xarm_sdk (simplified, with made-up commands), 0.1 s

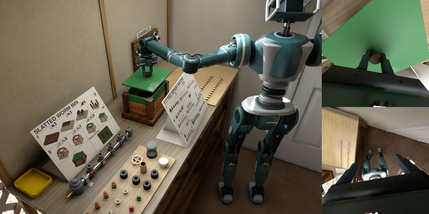R 404 -103 1332, 0 0 -100, 0 -100 0, 110. L 79 728 1105, 0 0 -100, 34 -94 0, 31. Base. Camera -1241 632 1835, 80 1 -59, 1 -100 -1
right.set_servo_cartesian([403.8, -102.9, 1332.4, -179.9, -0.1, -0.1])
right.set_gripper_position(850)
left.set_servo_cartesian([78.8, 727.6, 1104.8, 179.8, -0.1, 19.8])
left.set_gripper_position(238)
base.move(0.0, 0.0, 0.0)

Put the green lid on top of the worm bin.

right.set_servo_cartesian([404.1, -103.0, 1331.9, -180.0, 0.0, -0.1])
left.set_servo_cartesian([63.9, 736.5, 1098.8, 179.9, 0.4, 20.2])
left.set_gripper_position(1)
